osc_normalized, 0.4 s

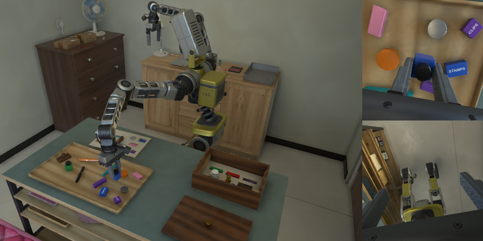R 390 -103 1246, 0 0 -100, 0 -100 0, 110. L 94 728 901, -14 2 -99, 11 99 0, 30. Base. Camera -554 1466 1747, 36 -78 -51, -90 -44 4

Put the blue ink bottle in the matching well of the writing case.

[0.000, 0.000, 0.000, 0.000, 0.000, 0.000, -1.00, -0.445, -0.162, 0.275, 0.005, -0.003, -0.156, 0.62, 0.000, 0.000, 0.000]
